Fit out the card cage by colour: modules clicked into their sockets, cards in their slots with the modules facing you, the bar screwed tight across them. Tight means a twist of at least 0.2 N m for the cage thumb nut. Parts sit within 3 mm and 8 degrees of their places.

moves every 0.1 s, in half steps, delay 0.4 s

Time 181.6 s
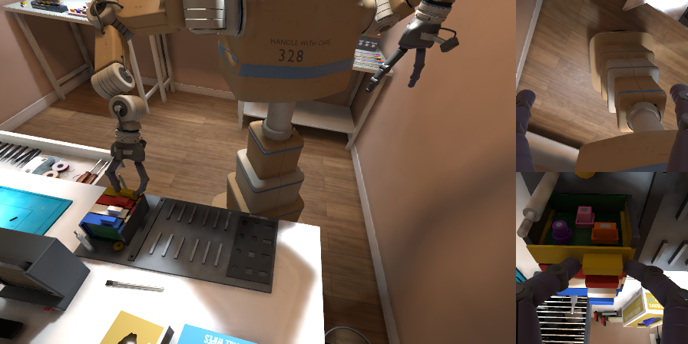C546 R420643357492588453599500483043t500470646i500530647e406555437 L596561394500600500407500463126t500575646i500426647e636482432

R564524513551496492500e480462317
R555564510550498493500e507484308
R535586510533500496500e524490336
R518588507516500499500e534500374
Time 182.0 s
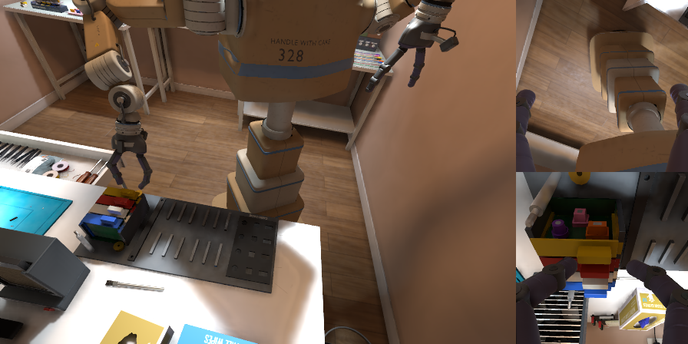C546 R424637360494592462599499484047t500468646i500532647e403547432 L596561394500600500407500463126t500575646i500426647e636482432

R507576507
R501556504
R500538503
R499528501e514516480
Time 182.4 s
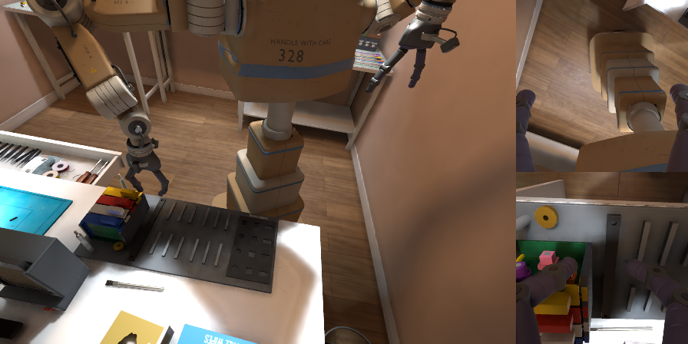C546 R434651362498599489599500484047t500468646i500532647e402541396 L596561393500600500407500463126t500575646i500426647e636482432

R493514501
R486504506
R480496505
R479494507
